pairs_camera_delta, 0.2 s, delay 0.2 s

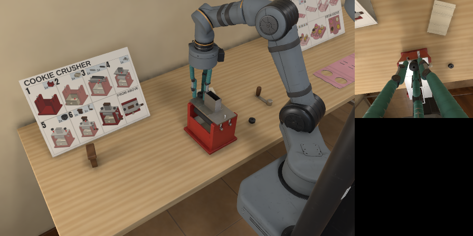R 89 -92 1158, 0 74 67, 41 -61 68, 32. Base. Camera 872, -1 -74 -67

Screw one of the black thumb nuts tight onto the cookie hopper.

position x=+0 y=+0 z=+0 rotation rx=-0.2 ry=-38.4 rz=-34.8 | base forward=+0 left=+0 turn_left=+0.0
